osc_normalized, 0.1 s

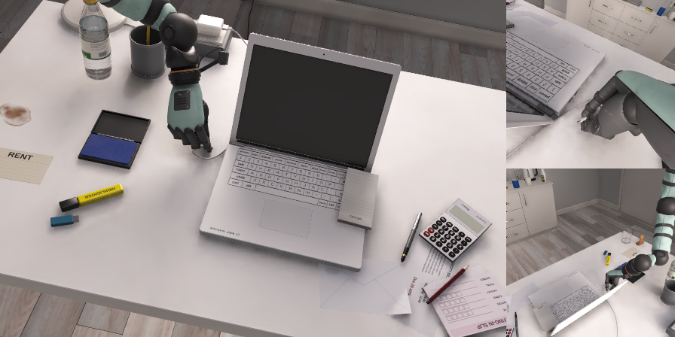R 261 -154 748, 30 -6 -95, -30 -95 -3, 0, tips 14 38 125, 21 55 127, 5 44 68, -11 41 60, -27 38 55. Base. Camera 76 -983 1628, 23 63 -74, 97 -22 11

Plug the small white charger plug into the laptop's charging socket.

[0.000, 0.000, 0.000, -0.027, -0.007, 0.041, 1.00, 0.001, 0.006, -0.006, 0.000, -0.010, -0.010, 0.000, 0.000, -0.010, 0.000, 0.000, 0.000, 0.000, 0.000, 0.000, 0.000, 0.000, 0.000]
